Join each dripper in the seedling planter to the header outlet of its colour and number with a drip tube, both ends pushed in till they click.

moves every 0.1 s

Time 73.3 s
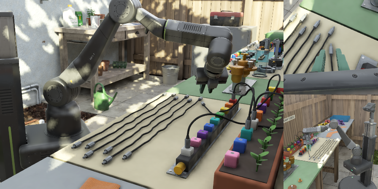C516 R565586552498574568600498506024e487507548

R499521509
R499512505502501501500
R499504503
hold
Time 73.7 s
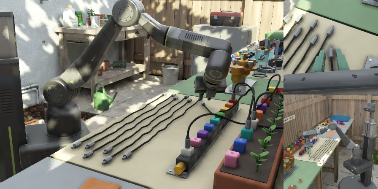C516 R565592555498571571600501503024e489509547

hold
hold
R499502501
R499506503
R499510504
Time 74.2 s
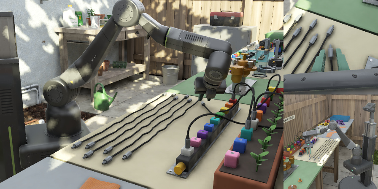C516 R565593555498571571600500503024e490509548

R499511505
R499510505500501499500
R499507504
R499503502
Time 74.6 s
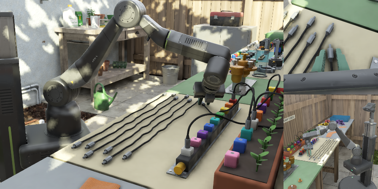C516 R565598557499571571600500502024e491510548

R499501501
hold
hold
R499499500500500500476
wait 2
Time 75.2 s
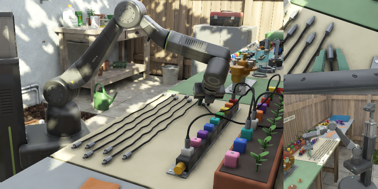C516 R565599557499571571600500502024e491510548

hold
hold
R499499501
R499498501
R499493499499500500500
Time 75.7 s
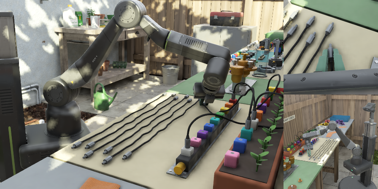C516 R565598557499571571600500502012e491510548

R499487497498500499500
R499477493494498498500
R499468488490497497500
R498458482485496496500
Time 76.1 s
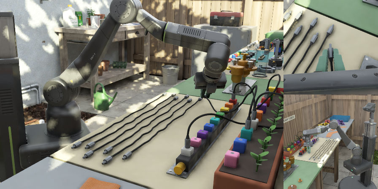C516 R565588553499578563600497505012e487506550

R497453476480495495500
R493455469476493493500
R488461464474493492500
R481470458474493492500
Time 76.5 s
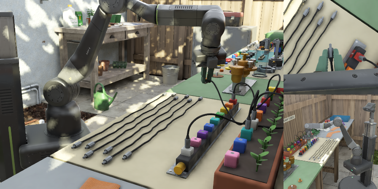C516 R563572541503593537599491515012e476498554

R476477454473493493500
R472482450473493493500
R471485449473493493500
R472487449473493493500
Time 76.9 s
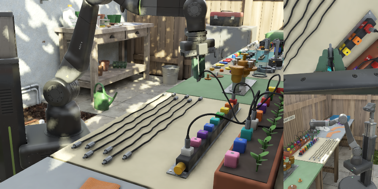C516 R553563521512599501595489529012e462490557

R476490450473493493500
R486498452473493492500
R498506455473493492500
R512516460473493493500
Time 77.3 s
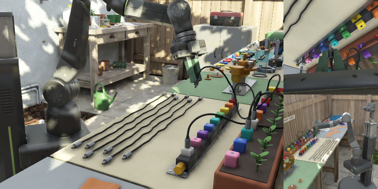C516 R548562498526589461590493543012e452486558

R522523464475493493500
R526529471479494494500
R524530477484495495500
R518528485490497497500
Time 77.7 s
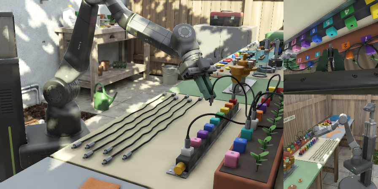C516 R558574486535573441586500551012e461490555

R512523492495498498500
R506516497
R501510499
hold
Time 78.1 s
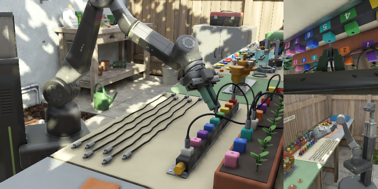C516 R561580485537571440585500552012e467493552

R499501500
hold
hold
R498501500
R498504499
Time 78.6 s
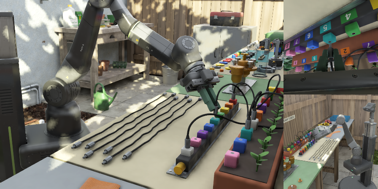C516 R560580484537571440585500552012e467493552

R498507499
R499508500
R499509501
R499513501
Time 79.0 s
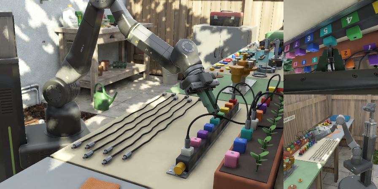C516 R560583484537570439585500552012e468494552

R499518500
R499521500
R499524500
R499525500
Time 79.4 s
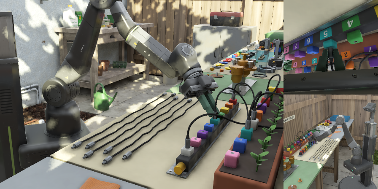C516 R560585484539568438585499552012e469494551

R499518500
R499512500
R499505500
R499499500
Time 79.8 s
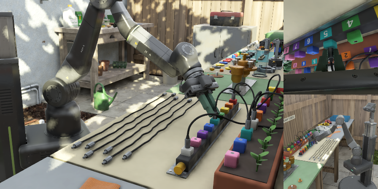C516 R560585484538570439585500552012e469494551

R499497500
hold
hold
R499498501500500500512
hold
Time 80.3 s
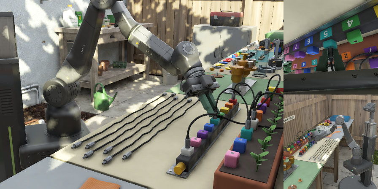C516 R560585484537571440585500552012e469494551

R499499501
hold
R497497503
R496493505
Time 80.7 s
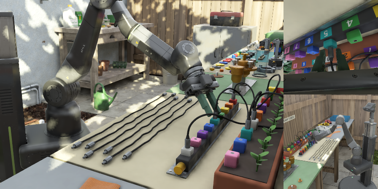C516 R560584485537571440585500552024e468494551

R492486510501501500500
R488480514504502500500
R483472520508504500500
R479467524513507500500
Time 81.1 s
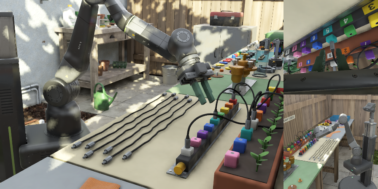C516 R555574491534576444587496548024e461490556

R476464528518509500500
R475466532522511501500
R481473537524512501500
R490482543525512501500
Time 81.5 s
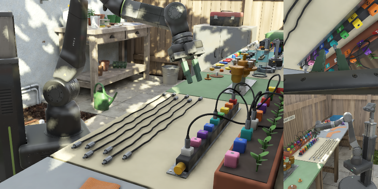C516 R546562505527590466594484531024e449485560

R500493549526512501500
R508502554526513501500
R513509556525513501500
R515511557525513501500
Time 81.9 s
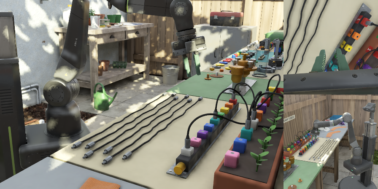C516 R549562525523597492597478509024e451486561

R516511557526513501500
R516511557526512501500
R515513556525512500500
R515515553525513500500
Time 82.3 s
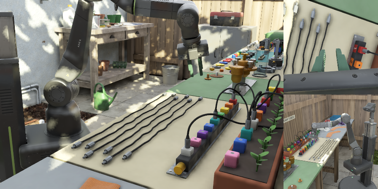C516 R556568552523593527596481481024e456487562

R515520547526513501500
R513527540526513501500
R512535530524512500500
R510538523521511500500
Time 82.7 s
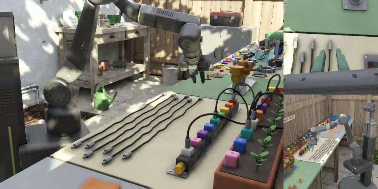C516 R562580567530579553591493460024e463490561

R508536516516509501500
R505530511512506501500
R503520507507503500500
R501512505
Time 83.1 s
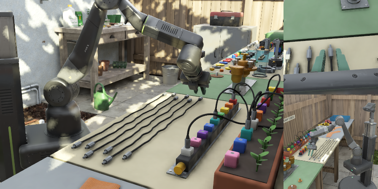C516 R564591572533571562588500453024e471495558

R499505503
R499501501
hold
hold
R499503501
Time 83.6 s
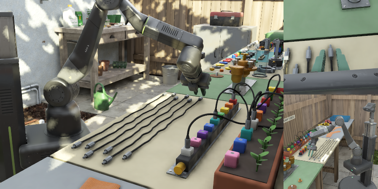C516 R565592572533571562588500453024e472495558

R500506503
R501510504
R502511504
R501510504
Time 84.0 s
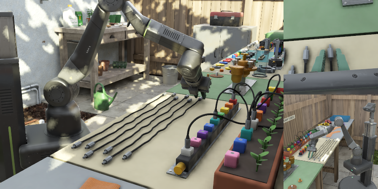C516 R565597574533571562588500453024e475497558

R501507503
R500504502500501499500
hold
R498499501500500500500
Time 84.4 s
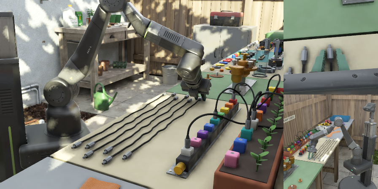C516 R566599574534571562588500452024e476497559

R499499500
R499499500
R499499500500500500476
hold
hold
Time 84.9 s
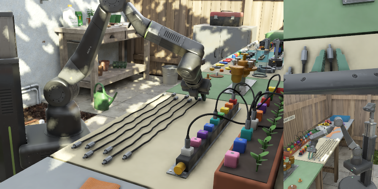C516 R566598574534571562588500452024e476497559

hold
hold
hold
R499498500
R498494499
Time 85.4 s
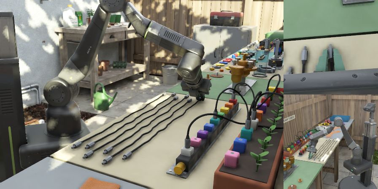C516 R566598574534571562588500452012e476497559

R497487498498499499500
R495477494494497499500
R493468490490494498500
R491460485485490497500
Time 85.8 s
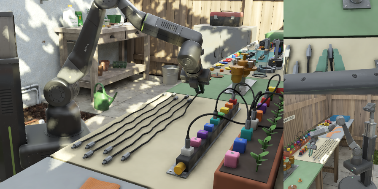C516 R564588571532576557591493458012e470494560

R491455482481487496500
R495452481477485496500
R501453481475484495500
R511456481475484495500
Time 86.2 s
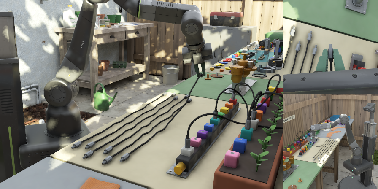C516 R563568562527590535596477485012e461489563

R519459481475484495500
R527465479475484495500
R532471476475484495500
R536478472475484495500
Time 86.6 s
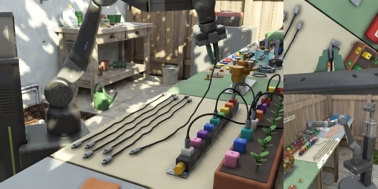C516 R575554553528596507594471517012e466492566

R538484468475484495500
R538489466475484495500
R539493465475484494500
R538498467475484494500
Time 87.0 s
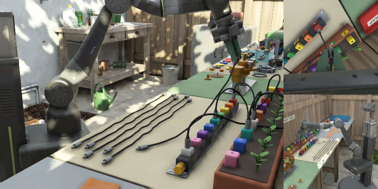C516 R592550538537591481584476548012e479499566

R537504468475484494500
R536512471476484495500
R535519474477484495500
R532525478480487495500
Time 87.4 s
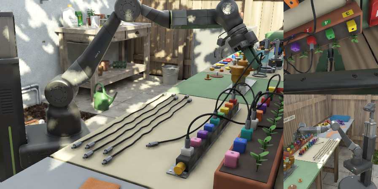C516 R608556526549578461569492572012e488505566

R527527482484490496500
R519526487490493497500
R512522492495496498500
R505515496
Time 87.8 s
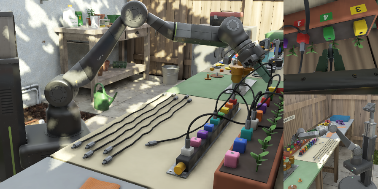C516 R615565521555571456563500578012e494511564

R502509499
R499503500500500500500
hold
hold
hold
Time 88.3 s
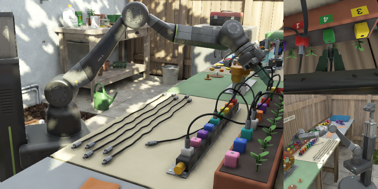C516 R616568521555571456563500578012e495512564

R498502500
R497504500
R498506500
R499506500
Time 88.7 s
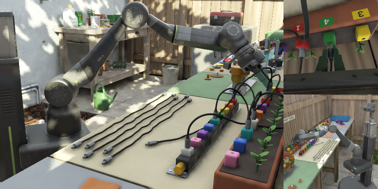C516 R616570521555571456562500578012e495512564

R499508500
R499510501
R499515501
R499519500
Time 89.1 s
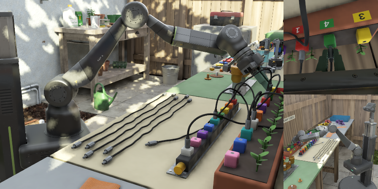C516 R616572521557569455562500578012e495512564

R499524500
R499528500
R499529500
hold
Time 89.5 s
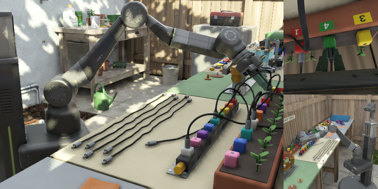C516 R616573521558567454562499578012e495512564

R499519500
R499512500
R499504500
R499498500
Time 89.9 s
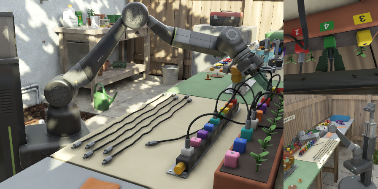C516 R616573521556570455562500578012e495512564

R499497500
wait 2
R499497501500500500512
R499498501
hold
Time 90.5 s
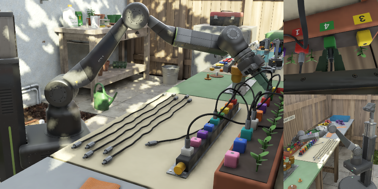C516 R616573521555571456563500578012e495513564

hold
R497496502
R493493504
R487485506500499501500
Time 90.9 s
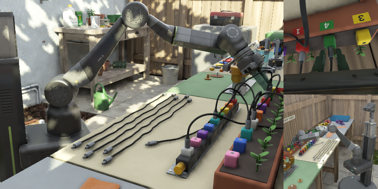C516 R615572521555571456563500578024e494511564

R481477508500498504500
R472468507500495508500
R464463505501493512500
R454463499502491517500
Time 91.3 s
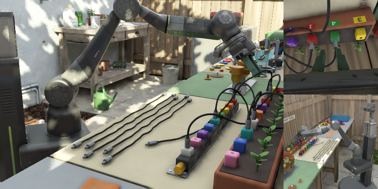C516 R606561524551575459558505581024e485503565

R448469495502489521500
R442479490502488522500
R439489486502487523500
R435499482502487523500
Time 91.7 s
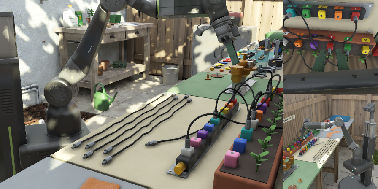C516 R581550520531590469538519591024e474496562

R434505479501488523500
R435508477501488523500
R438510474502488523500
R443513466502488523500
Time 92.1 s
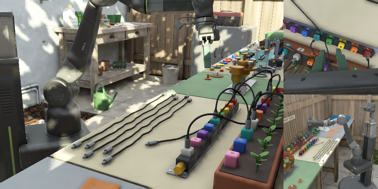C516 R558552512509596474516525595024e465492558

R449516459501488524500
R456519452501487524500
R461521448501487523500
R463522446502488523500
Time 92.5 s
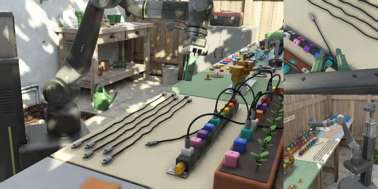C516 R536560491479594475487523596024e468494550

R464523447501488523500
R466528451501488523500
R468533459501488522500
R472539469501488521500
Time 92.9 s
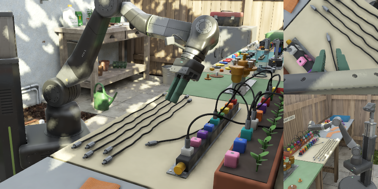C516 R522572471454584471464512592024e476501539

R476542478500489519500
R481539485500491515500
R486533491500494511500
R490522495500497506500
